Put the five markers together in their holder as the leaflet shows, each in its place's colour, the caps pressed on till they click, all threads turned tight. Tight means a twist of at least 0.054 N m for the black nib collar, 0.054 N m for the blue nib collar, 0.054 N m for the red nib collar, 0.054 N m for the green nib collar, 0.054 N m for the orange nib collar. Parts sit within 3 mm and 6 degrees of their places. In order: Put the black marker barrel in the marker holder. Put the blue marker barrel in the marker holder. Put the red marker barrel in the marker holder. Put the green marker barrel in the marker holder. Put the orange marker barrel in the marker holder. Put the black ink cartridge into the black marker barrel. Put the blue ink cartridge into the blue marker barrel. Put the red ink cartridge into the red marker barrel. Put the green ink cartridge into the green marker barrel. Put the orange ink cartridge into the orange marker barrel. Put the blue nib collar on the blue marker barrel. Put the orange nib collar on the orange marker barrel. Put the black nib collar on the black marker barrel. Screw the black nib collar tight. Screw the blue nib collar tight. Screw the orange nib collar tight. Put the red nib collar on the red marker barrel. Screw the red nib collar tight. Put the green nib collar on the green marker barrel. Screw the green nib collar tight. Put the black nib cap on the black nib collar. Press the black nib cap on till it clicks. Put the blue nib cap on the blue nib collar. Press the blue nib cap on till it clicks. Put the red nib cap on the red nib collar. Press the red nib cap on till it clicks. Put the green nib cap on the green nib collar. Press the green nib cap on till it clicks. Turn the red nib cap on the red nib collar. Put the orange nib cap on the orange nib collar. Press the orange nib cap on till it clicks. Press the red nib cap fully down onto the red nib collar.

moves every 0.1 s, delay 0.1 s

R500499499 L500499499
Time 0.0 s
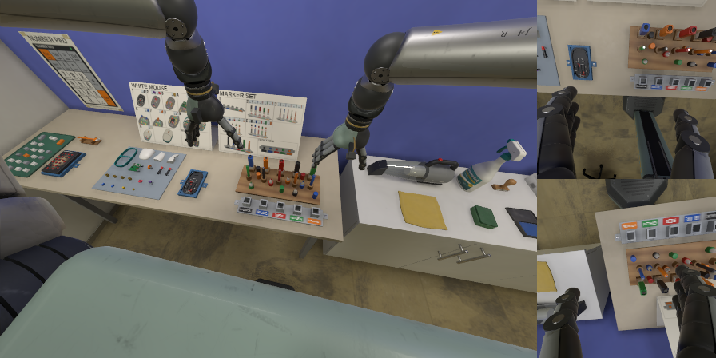C555 R555609346500600500402500519126t500425645i523574647m500574647r477574647e601513291 L460593353500600500598500479126t500576645i523426647m500426647r477426647e402503309

Ri500503499r500503499
Ri500511495r500511495
Ri500517491r500517491 L501499498
Ri500519489r500519489
Ri500516489r500516489
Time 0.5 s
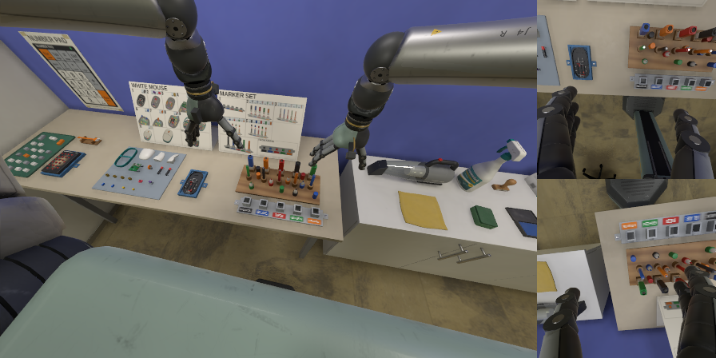C555 R555609346500600500402500519126t500425645i523586641m500574647r477586641e600513291 L460593353500600499598500479126t500576645i523426647m500426647r477426647e402503309

Ri500512491r500512491
Ri500508493r500508493
Ri500505496r500505496
hold
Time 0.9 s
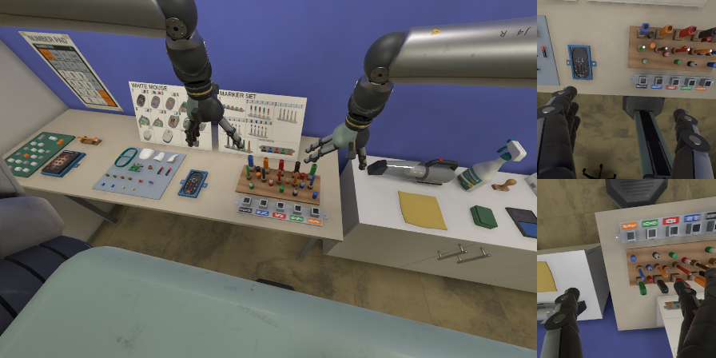C555 R555609346500600500402500519126t500424645i523601630m500574647r477601630e600513291 L460593353500600499598500479126t500576645i523426647m500426647r477426647e402503309

Rt500504500m500496500 L496499498
Rt500507500m500493500 L489499497501500500500
Rt500510500m500491500 L479499495
R500499498t500511500m500490500 L470500492
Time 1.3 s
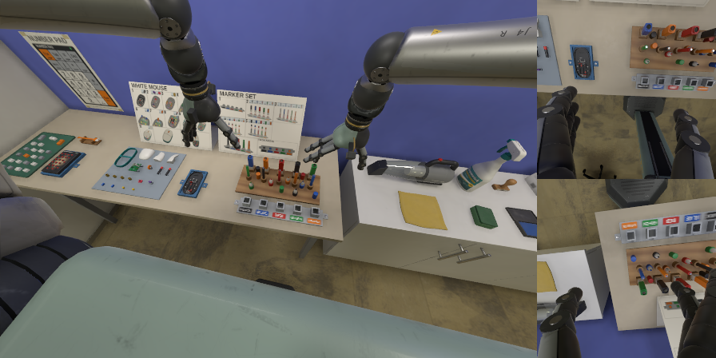C555 R555609346500600500402500519121t500430645i523603629m500568647r477603629e600513291 L457593353500600500598500479126t500576645i523426647m500426647r477426647e400504308

Rt500509500m500490500 L461500491
Rt500508499m500489499 L455499490
Rt500506499m500489499 L455499490e473510480
Rt500506500m500489500 L463499492
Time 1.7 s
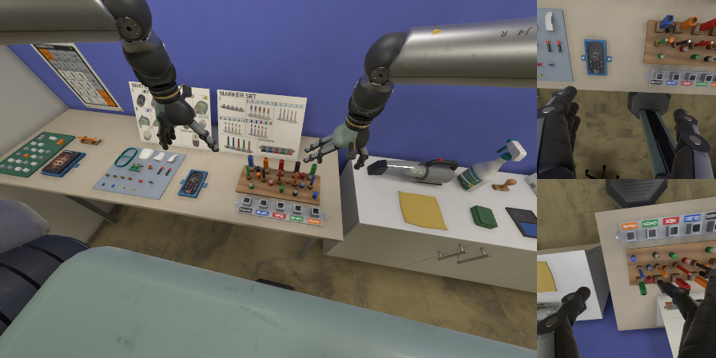C555 R555609346500600500402500519096t500441645i523603629m500555647r477603629e601513291 L440593349501600501598499479126t500576645i523426647m500426647r477426647e388508300

Rt500507500m500490500 L473499494
Rt500508500m500489500 L483500495
Rt500509500m500489500 L492500497
Rt500509500m500488500 L498499498
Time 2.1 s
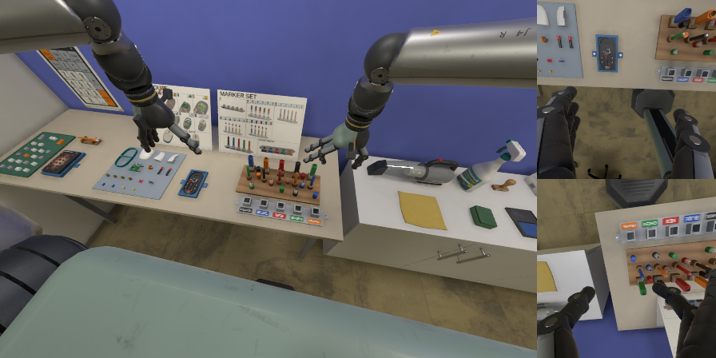C555 R555610346500600500402500519076t500448645i523603629m500542646r477603629e601513291 L429594347501600500598499479126t500576645i523426647m500426647r477426647e380512293

Rt500509500m500488500 L500498498500500501500
Rt500509500m500488500
Rt500508500m500495500
Rt500509500m500495500 L501499499
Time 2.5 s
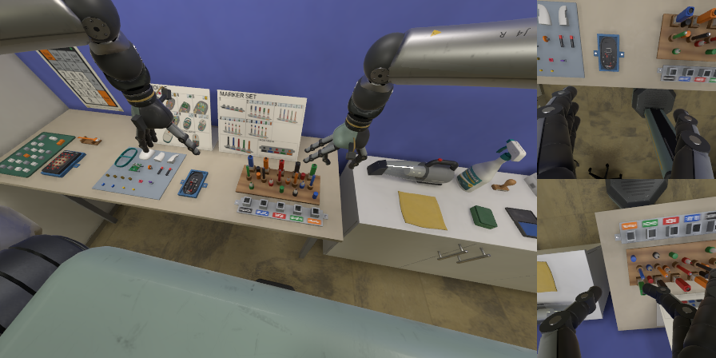C555 R555610346500600500402500519053t500457645i523603629m500528647r477603629e601513291 L429593347500600500598500479126t500576645i523426647m500426647r477426647e379513293

Rt500510499
R501499497t500511499m500498500 L502498498
Rt500502499m500496499
Rt500509498i500496504m500484495r500496504
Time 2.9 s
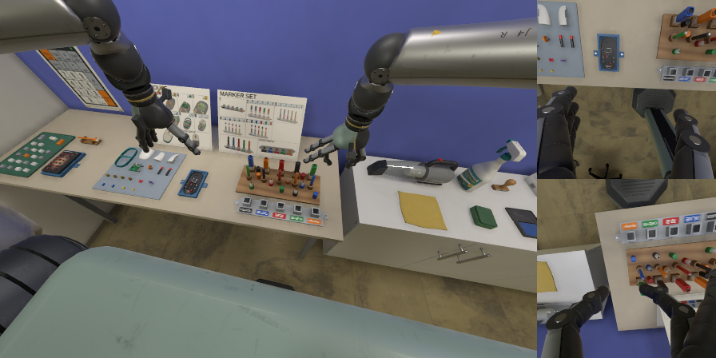C555 R555610346500600500402500519040t500468645i523603629m500525646r477603629e601513291 L429593347500600500598500479126t500576645i523426647m500426647r477426647e379512293

Rt500502500i500500501m500501500r500500501
R501499499t500504501
Rt500502501 B501501500
Ri500501499r500501499 B505508500
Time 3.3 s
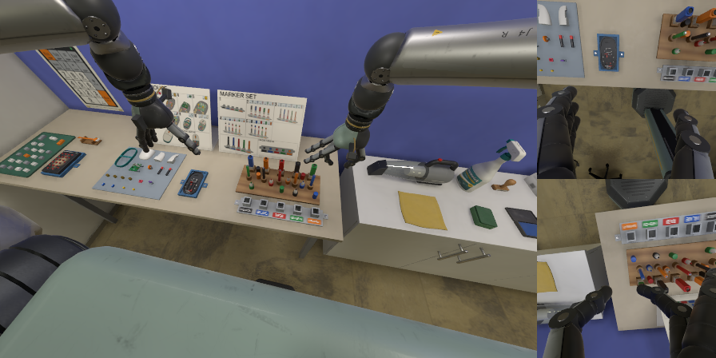C555 R555609346500600500402500519034t500471645i523601630m500523646r477601630e601513291 L429593347500600500598500479126t500576645i523426647m500426647r477426647e379512293

B513521500
L498500501 B521534500
Ri500502498r500502498 B527542500
B530546500
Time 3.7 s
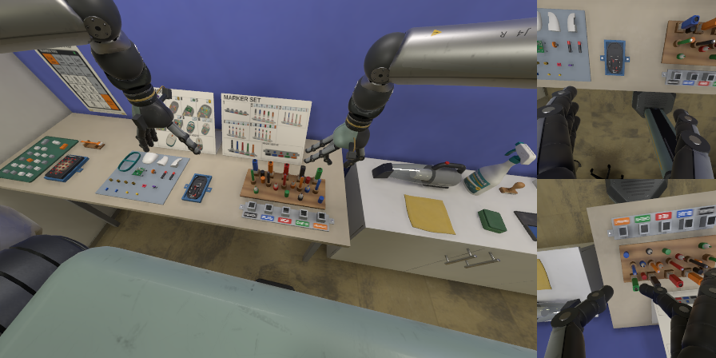C555 R554609347499600500402499519035t500473645i523601631m500525646r477601631e601513291 L428592348499600501598501479126t500576645i523426647m500426647r477426647e380512293

B529545500
B524539500
B518529499
B509515499
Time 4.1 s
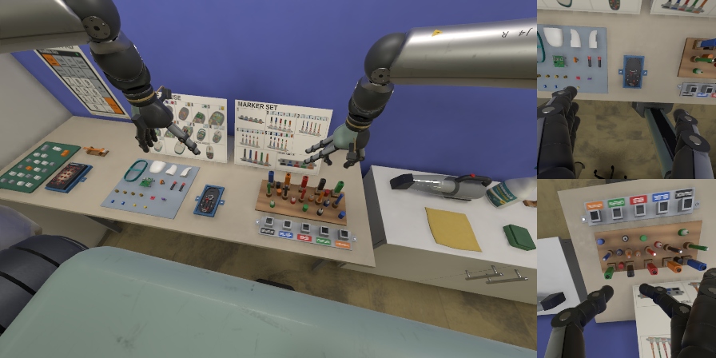C555 R556610345500600499402500519035t500473645i523601631m500525646r477601631e604512288 L429594347500600500598500479126t500576645i523426647m500426647r477426647e382512290

hold
hold
hold
hold
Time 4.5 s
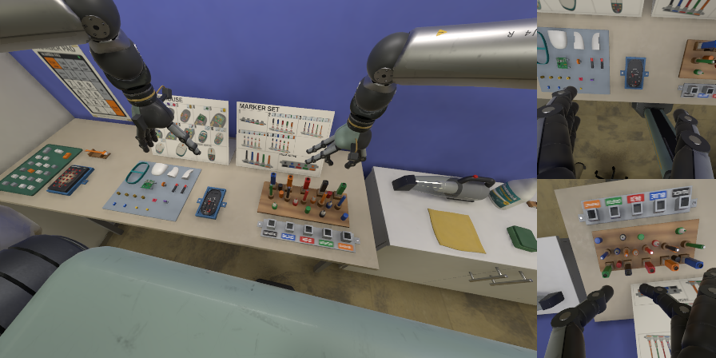C555 R555609346500600500402500519035t500473645i523601631m500525646r477601631e601513291 L429592347500600501598501479126t500576645i523426647m500426647r477426647e379512294

hold
hold
hold
hold
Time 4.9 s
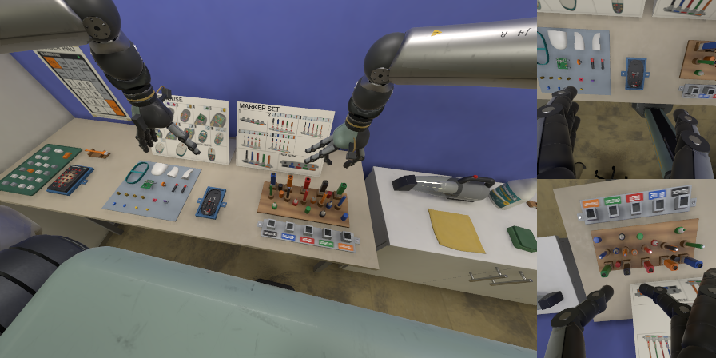C555 R555610346500600500402500519035t500473645i523601631m500525646r477601631e601513291 L429593347500600500598500479126t500576645i523426647m500426647r477426647e380512293

hold
R502500499
R502505501
R504511503
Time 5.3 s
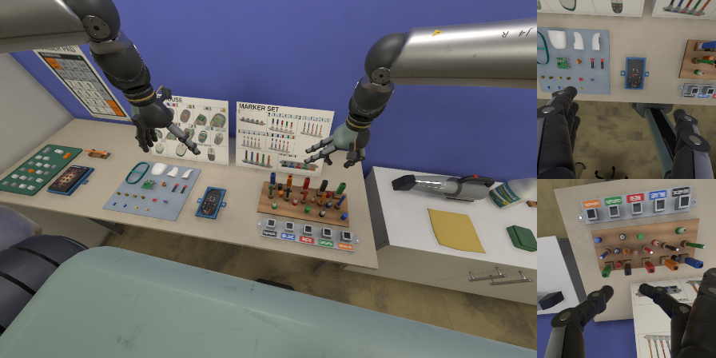C555 R555610346500600500402500519035t500473645i523601631m500525646r477601631e601513291 L429593347500600500598500479126t500576645i523426647m500426647r477426647e379512293

R507519506
R510526508501499500500
R513533510
R514535510
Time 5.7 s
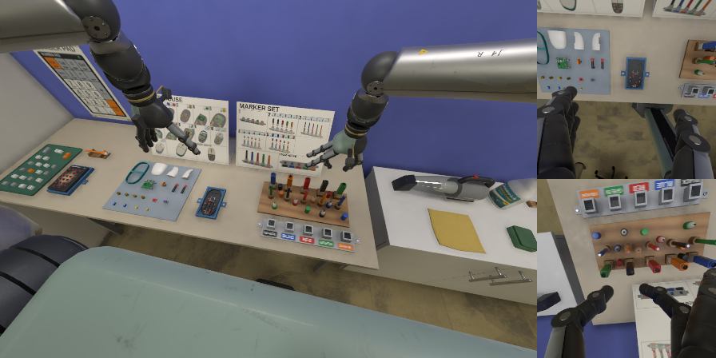C555 R559621350500600500402500519035t500473645i523601631m500525646r477601631e601520294 L429593347500600500598500479126t500576645i523426647m500426647r477426647e379512293

R511533509500499500500
R508526506e495515508
R504517503e496509505
R502510500
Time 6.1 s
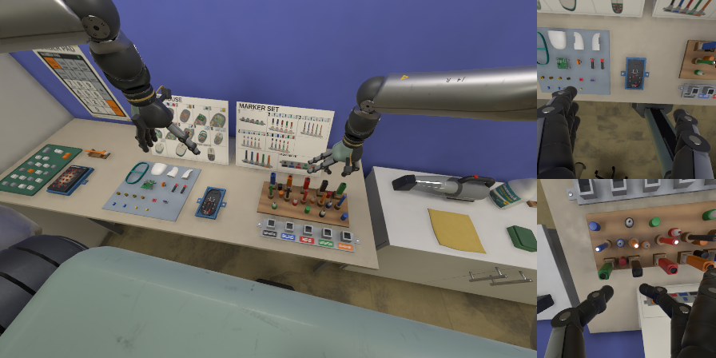C555 R562633353500600500402500518035t500473645i523601631m500525646r477601631e600526297 L429593347500600500598500479126t500576645i523426647m500426647r477426647e379512293

R501504499
hold
hold
R499503499
R496508500
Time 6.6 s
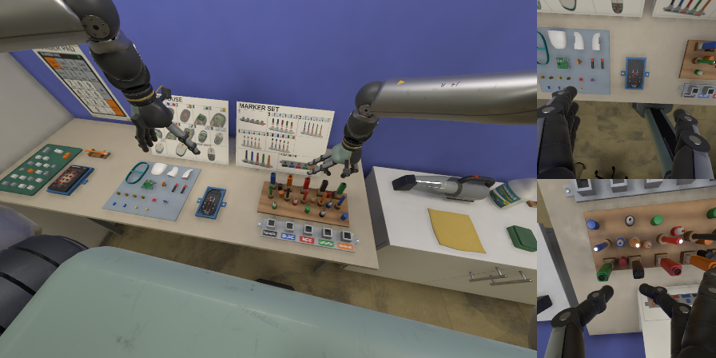C555 R562634354500600500402500518035t500473645i523601631m500525646r477601631e600527298 L429593347500600500598500479126t500576645i523426647m500426647r477426647e379512293

R493514501500499500500
R491518502500498500500
R491521502
R492522501501498500500
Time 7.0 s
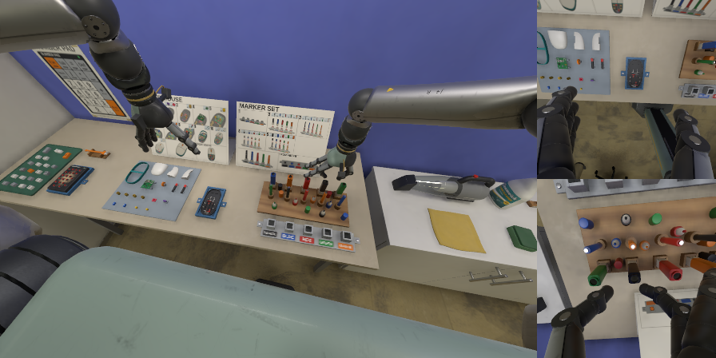C555 R559640355500600500401500516035t500473645i523601631m500525646r477601631e597531300 L429593347500600500598500479126t500576645i523426647m500426647r477426647e379512293

R495521500
R499518499
R501513499
R501508499
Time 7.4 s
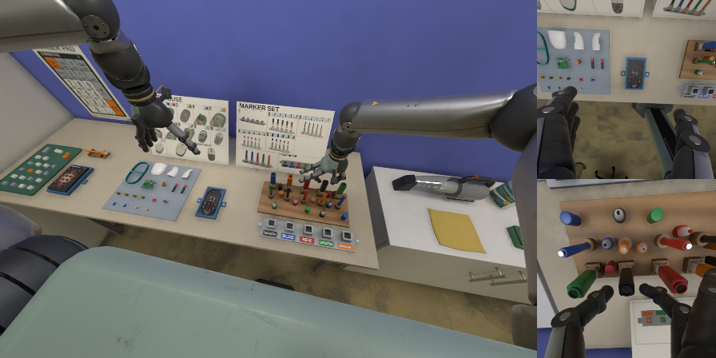C555 R557649355500600500401500515035t500473645i523601631m500525646r477601631e595537303 L429593347500600500598500479126t500576645i523426647m500426647r477426647e379512293

hold
hold
Rt500501500i500502498m500499500r500502498
Rt500505500m500496500
hold
